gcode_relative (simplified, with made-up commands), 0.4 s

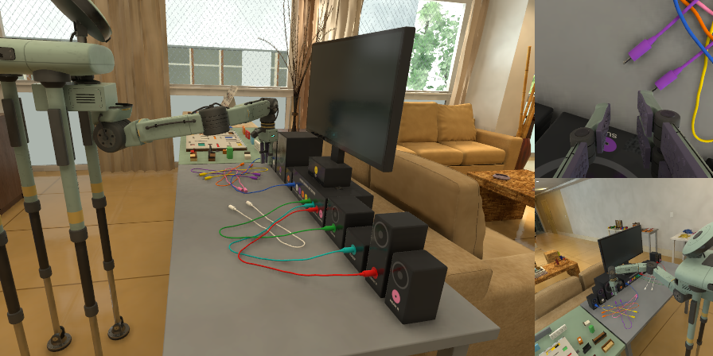R 825 158 92, 2 1 -100, -34 94 0, 26. Base. Camera 477 -1248 487, 23 92 -32, 97 -23 4

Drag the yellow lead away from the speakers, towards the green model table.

G91 G1 X2.3 Y87.2 Z-21.5 A-0.2 B1.2 C3.8 S25.8
